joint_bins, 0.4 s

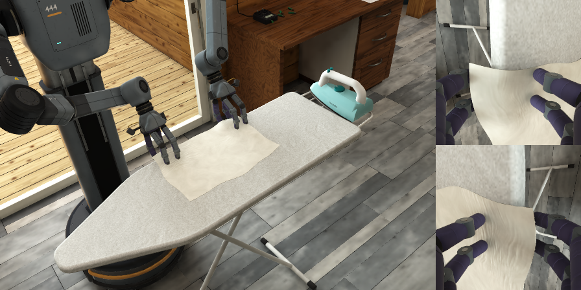R joints 71 11 -126 116 24 -85 -53, 426 108 876, 56 0 -83, -83 0 -56, 64, tips 22 -42 176, 22 41 176, -22 41 176, -22 -42 176. L joints -2 103 -45 126 -162 26 83, 428 417 874, 55 0 -83, 83 0 55, 68, tips 22 44 176, 22 -44 176, -22 -44 176, -22 44 176. Torso joints 777. Camera 1505 -375 1865, -65 42 -63, 60 80 -8

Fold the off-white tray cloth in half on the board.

128 128 128 130 128 126 129 84 128 133 128 128 124 128 128 124 128 128 133 128 130 131 125 132 125 128 132 91 128 123 128 128 132 128 128 132 128 128 124 128 128
